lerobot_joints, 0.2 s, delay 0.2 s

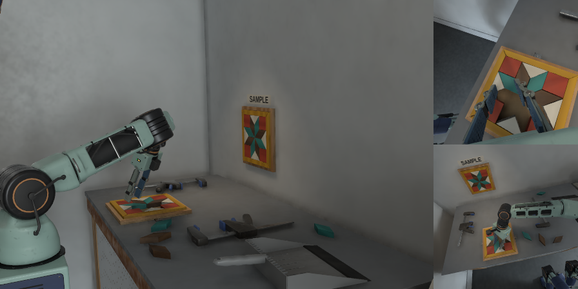R joints -14 72 73 65 -45 68 -59, 403 544 68, -27 35 -90, 79 62 0, 47. Torso joints 306. Base. Camera 17 -1041 472, 41 90 -14, 91 -42 -3
{"j1.pos": -14.3, "j2.pos": 72.3, "j3.pos": 73.5, "j4.pos": 64.6, "j5.pos": -44.7, "j6.pos": 68.5, "j7.pos": -58.6, "grip.pos": 34, "t1.pos": 306.2, "forward.pos": 0.0, "left.pos": 0.0, "turn_left.pos": 0.0}

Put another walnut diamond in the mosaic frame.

{"j1.pos": -1.8, "j2.pos": 57.2, "j3.pos": 68.9, "j4.pos": 90.8, "j5.pos": -45.8, "j6.pos": 53.8, "j7.pos": -26.9, "grip.pos": 37, "t1.pos": 306.7, "forward.pos": 0.0, "left.pos": 0.0, "turn_left.pos": 0.0}
